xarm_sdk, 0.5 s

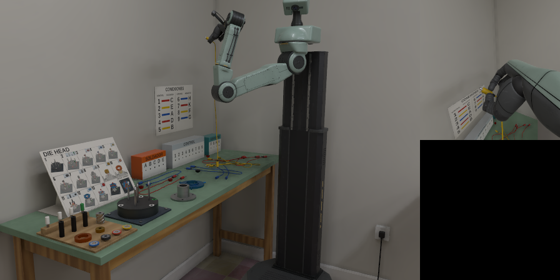R 243 -398 749, -5 -78 -63, -87 -27 41, 0, tips 23 41 128, 26 67 131, 8 54 75, -14 52 67. Base. Camera 1966 775 586, -81 -55 -18, -56 83 0
arm.set_servo_cartesian([243.3, -397.9, 748.7, 147.0, -41.6, -49.3])
arm.set_gripper_position(3)
arm.move_thumb(22.8, 41.0, 128.5)
arm.move_index(25.6, 67.3, 130.8)
arm.move_middle(8.0, 53.8, 75.5)
arm.move_ring(-14.1, 52.0, 67.4)
base.move(0.0, 0.0, 0.0)

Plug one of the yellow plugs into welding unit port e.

arm.set_servo_cartesian([359.3, -357.1, 746.7, 144.9, -44.2, -43.8])
arm.set_gripper_position(0)
arm.move_thumb(23.7, 49.7, 124.4)
arm.move_index(26.6, 59.3, 126.5)
arm.move_middle(8.0, 53.8, 75.4)
arm.move_ring(-14.1, 52.0, 67.3)
